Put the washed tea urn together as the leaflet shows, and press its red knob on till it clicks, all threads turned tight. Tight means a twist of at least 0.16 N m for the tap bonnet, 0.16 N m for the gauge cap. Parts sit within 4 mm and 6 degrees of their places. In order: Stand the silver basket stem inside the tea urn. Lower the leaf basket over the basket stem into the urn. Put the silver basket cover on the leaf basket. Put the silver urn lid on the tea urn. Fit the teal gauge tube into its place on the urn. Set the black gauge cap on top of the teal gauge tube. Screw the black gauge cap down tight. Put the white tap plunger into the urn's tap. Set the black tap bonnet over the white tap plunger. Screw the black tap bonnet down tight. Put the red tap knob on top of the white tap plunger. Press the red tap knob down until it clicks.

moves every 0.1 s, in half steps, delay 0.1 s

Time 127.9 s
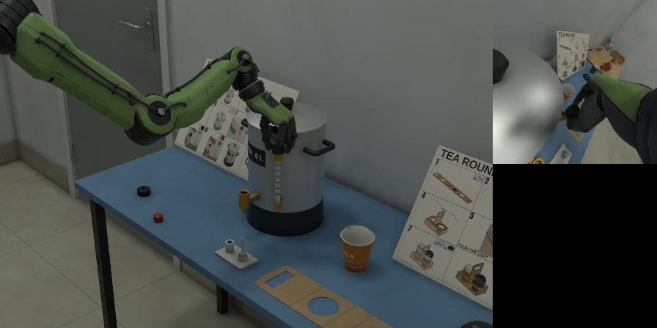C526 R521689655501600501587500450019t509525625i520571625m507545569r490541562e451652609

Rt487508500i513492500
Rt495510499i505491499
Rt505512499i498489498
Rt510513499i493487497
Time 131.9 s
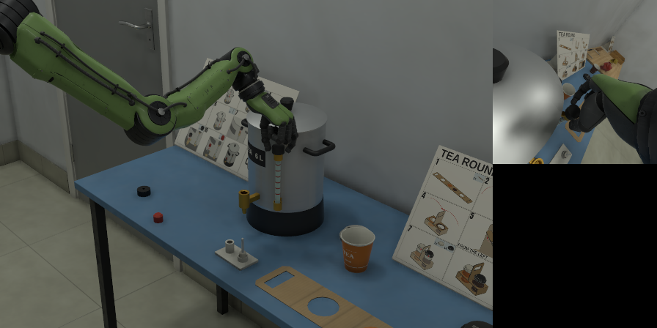C526 R521689655501600501587500450015t502527625i527569625m507545569r490541562e451652609

Rt497510500i503491500
Rt506512499i496489498
Rt511514499i493487497
Rt512508500i494491497
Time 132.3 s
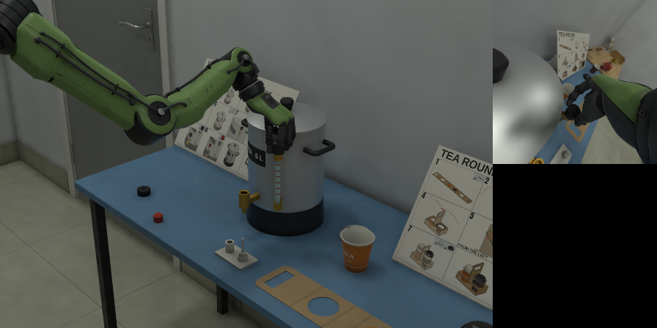C526 R521689655501600501587500450003t499536624i530561625m507545569r490541562e451652609

hold
Rt512507499i494492497
Rt512507498i493492496
Rt513508497i493492496
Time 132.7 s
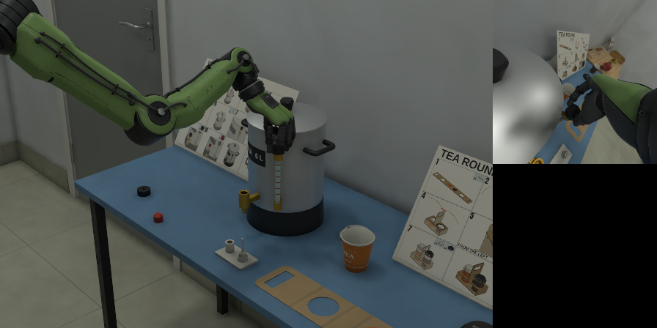C526 R521689655501600501587500450006t502533625i527563625m507545569r490541562e451652609

Rt513509497i493491496
Rt513511496i493490496
Rt512512497i494489497
Rt511513496i496488497
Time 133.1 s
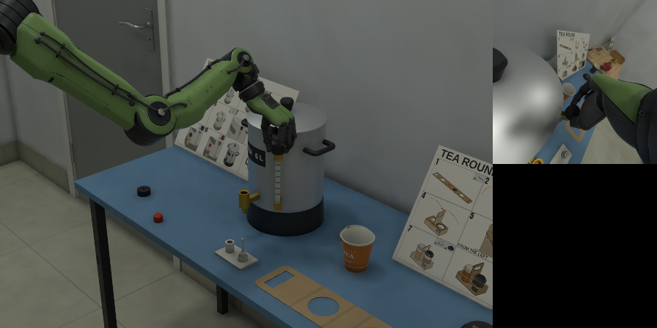C526 R521689654501600501587500450013t511528625i517567625m507545569r490541562e451652609

Rt504499500i497501500
Rt502496500i499504500
Ri500505500
Rt496497500i504503500
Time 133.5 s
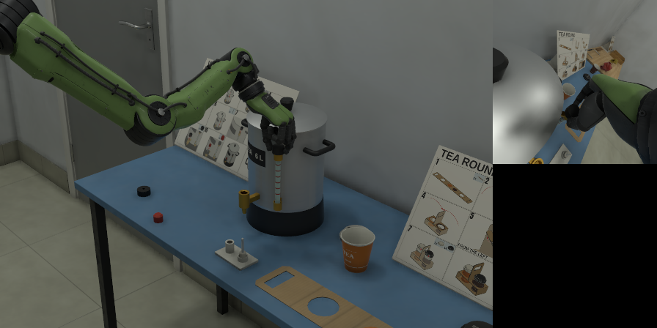C526 R521689655501600501587500450018t514525625i515571625m507545569r490541562e451652609

Rt489501500i510499500
Rt484506500i515494500
Rt485509499i514492499
Rt493510499i507491499
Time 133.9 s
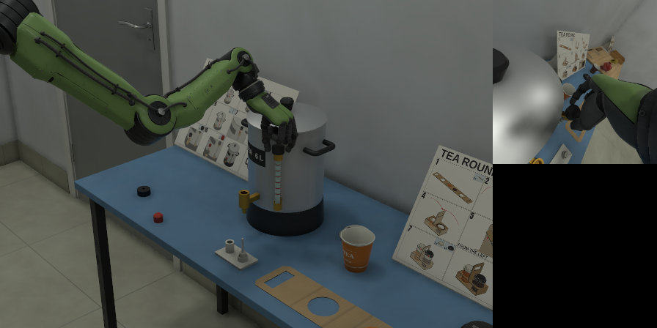C526 R521689655501600501587500450013t499529625i530567625m507545569r490541562e451652609

Rt503511499i499490498
Rt510512499i493488497
Rt512508500
Rt511507500
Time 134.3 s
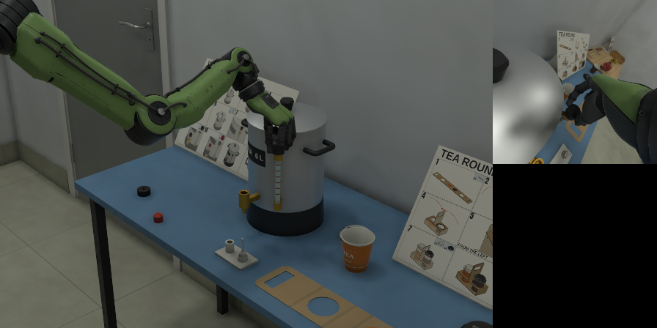C526 R521689655501600501587500450003t499536624i529561624m507545569r490541562e451652609

Rt511507500i494492498
Rt512507498i494492497
Rt513507498i493492497
Rt513508497i493491496
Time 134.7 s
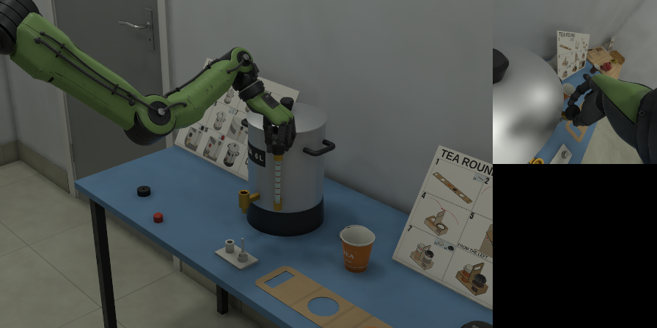C526 R521689654501600501587500450008t502532624i526564625m507545569r490541562e451652609

Rt514510497i493490497
Ri494489496
Rt511513496i495489497
Rt504500500i496501500
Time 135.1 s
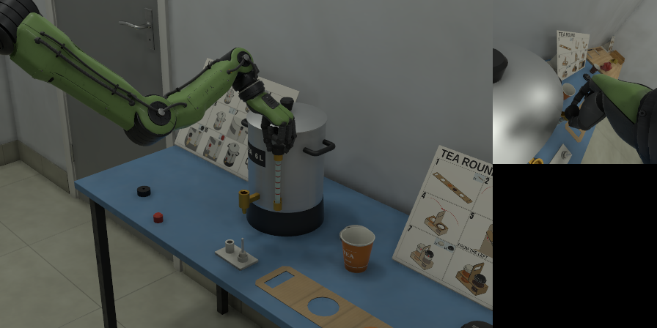C526 R521689654501600501587500450013t512528625i517567625m507545569r490541562e451652609

Rt502498499i498503500
Rt501496499i500505500
Rt498497499i502503499
Rt492499500i508501500
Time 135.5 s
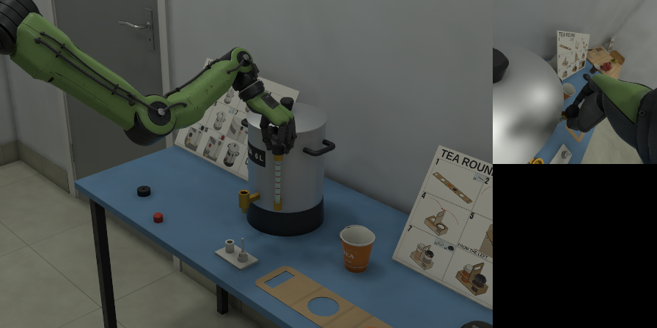C526 R521689655501600501587500450018t514525624i516571625m507545569r490541562e451652609

R500502500t486504500i513496500
Rt485508500i515493500
Rt490509500i510491500
Rt499510500i502491499
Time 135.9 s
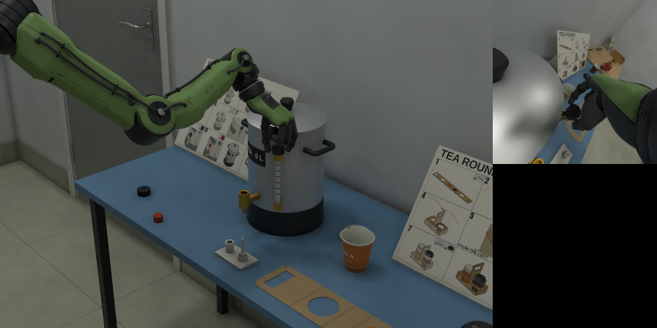C526 R521689655501600501587500450010t497530624i532565625m507545569r490541562e451652609

Rt507512500i495488498
Rt510513499i492487497
Rt511508500i494491498
Rt511507499i494492497
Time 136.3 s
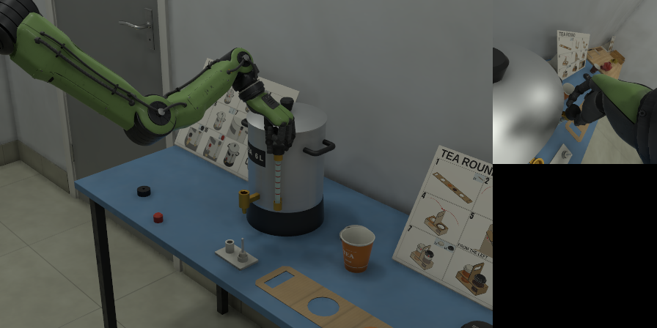C526 R521689655501600501587500450003t499535625i529561626m507545569r490541562e451652609

Rt512507499
Rt512508498i493492496
Rt513509497i493492496
Rt513510497i492491496
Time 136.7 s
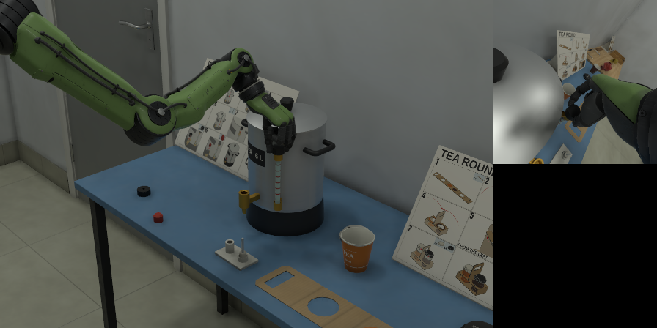C526 R521689655501600501587500450010t505530625i523565625m507545569r490541562e451652609

Rt513511496i494490496
R498498501t512512496i495489496
Ri497488497
Rt502499500i497502500
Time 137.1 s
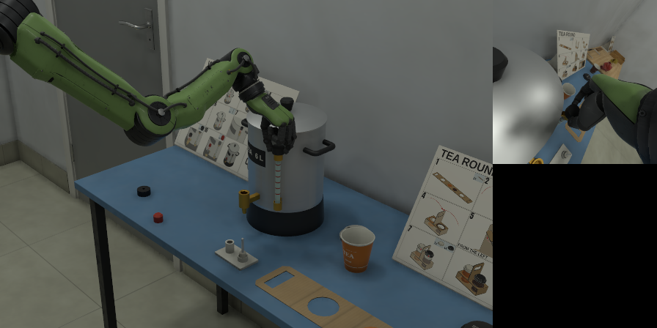C526 R521689654501600501587500450013t514528625i515567625m507545569r490541562e451652609

Rt500496500i499505500
Rt499496500
Rt494498500i505502500
Rt488502500i511498500
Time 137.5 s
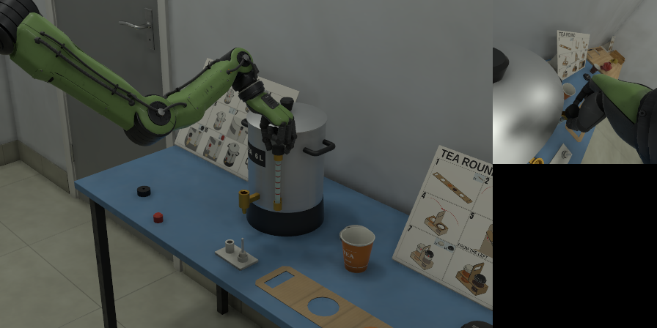C526 R521689655501600501587500450019t513524625i516572625m507545569r490541562e451652609

Rt484507500i515494500
Rt486508499i513492500
Rt495510499i505491499
Rt505511499i498489498
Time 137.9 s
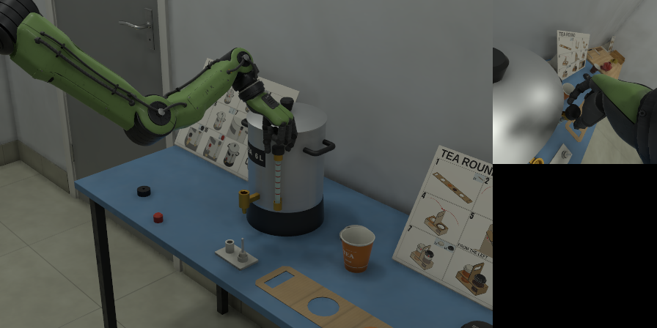C526 R521689655501600501587500450005t497534624i531563625m507545569r490541562e451652609

Rt510513499i493487497
Rt512508500i494490498
Rt511507500
Rt511507499i494492497
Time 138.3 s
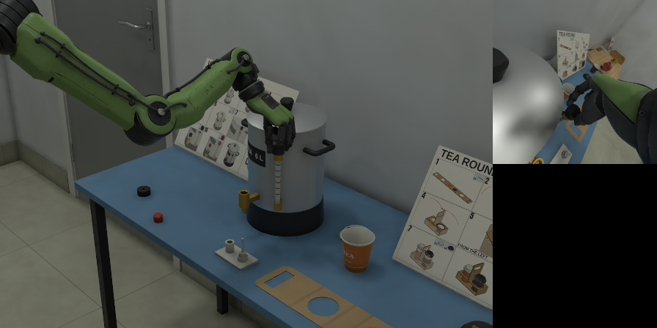C526 R521689655501600501587500450003t500535624i529562625m507545569r490541562e451652609

Rt512507498i493492496
Rt512507498i492492496
Rt513509497i492491496
Rt513510497i493490496
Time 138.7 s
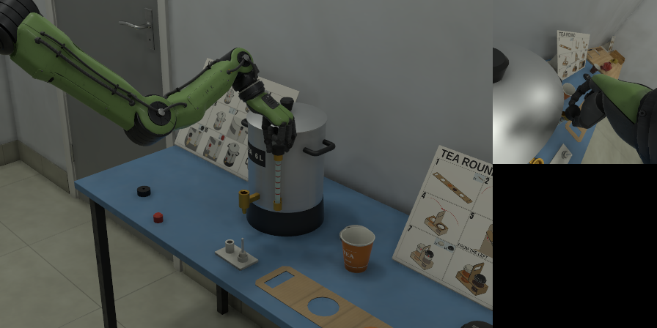C526 R521689654501600501587500450011t506530624i521566625m507545569r490541562e451652609

Rt513511496i495489496
Ri496488496
Rt504500500i497500500
Rt501497500i499503500
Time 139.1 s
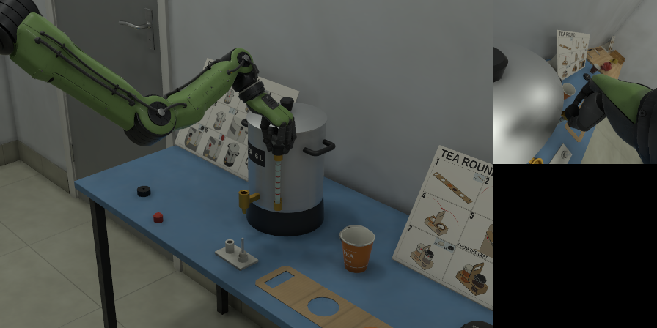C526 R521689654501600501587500450013t514528624i515568625m507545569r490541562e451652609

Rt500496500i500505500
Rt497497500i503503500
Rt491500500i509500500
Rt485505500i514495500
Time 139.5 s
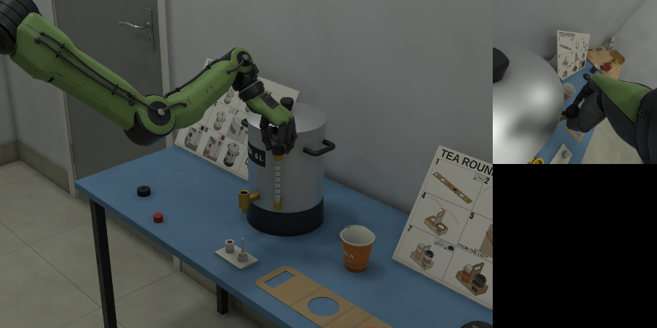C526 R521689655501600501587500450019t511524625i518572625m507545569r490541562e451652609

Rt485508500i515492500
Rt491509500i508491500
Rt501511499i500490499
R500500500t509513499i494488497
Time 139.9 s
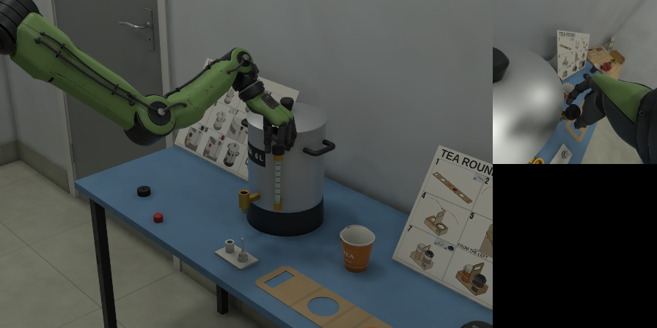C526 R521689655501600501587500450005t497533625i531562625m507545569r490541562e451652609

Rt511513499i493488497
Rt511507499i494491497
Rt511507499
Rt512507499i494492497
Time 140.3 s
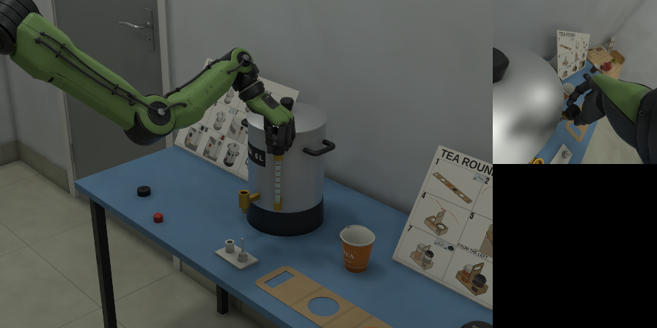C526 R521689654501600501587500450005t501534624i528562625m507545569r490541562e451652609

Rt512508498i493492496
Rt513509497i492492496
Rt514510497i493491496
Rt513511496i494489496
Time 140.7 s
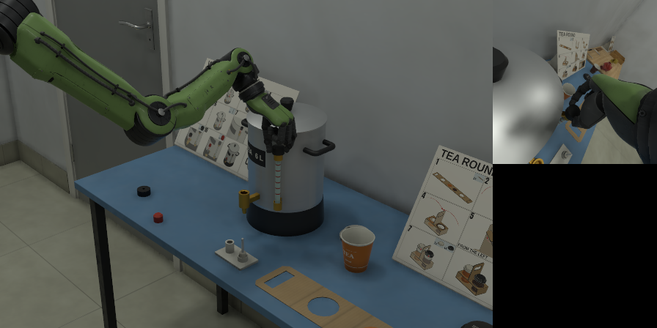C526 R521689654501600501587500450011t507530625i522566625m507545569r490541562e451652609

Rt511512496i495489496
Rt509513496i497488497
Rt502499500i497502500
Rt500496499i499505500
